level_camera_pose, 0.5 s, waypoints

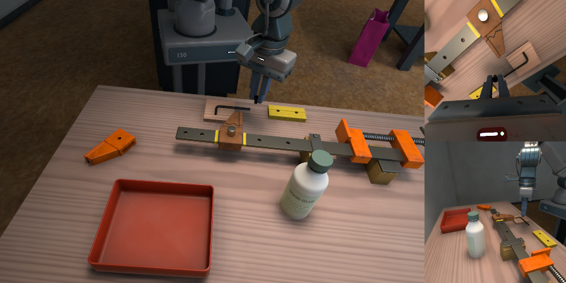R 128 381 494, 0 100 -1, -80 0 60, 12. Camera 475, 4 74 67, 100 -5 0
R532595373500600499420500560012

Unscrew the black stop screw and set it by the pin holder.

R551607384500600499446501584008
